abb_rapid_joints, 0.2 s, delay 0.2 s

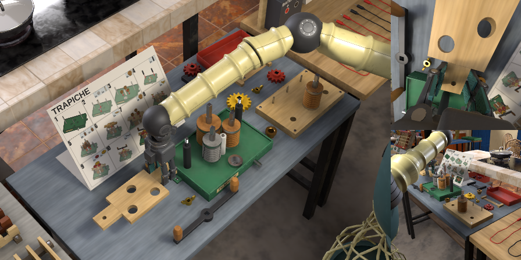R joints 107 -18 63 60 -58 -72 -12, 727 398 76, 0 1 -100, 99 -14 -1, 48. Torso joints 581. Base. Camera 43 1128 1407, 40 -52 -75, -80 -60 0
MoveAbsJ [107.2,-18.4,63.1,60.1,-57.9,-71.9,-12.5], vmax, fine, tool0;
g_MoveTo 47.8;
Set_torso [581.4];
Set_base [0.0,0.0,0.0];

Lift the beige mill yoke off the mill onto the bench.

MoveAbsJ [102.6,-20.4,60.4,57.9,-60.0,-68.2,-12.4], vmax, fine, tool0;
g_MoveTo 37.8;
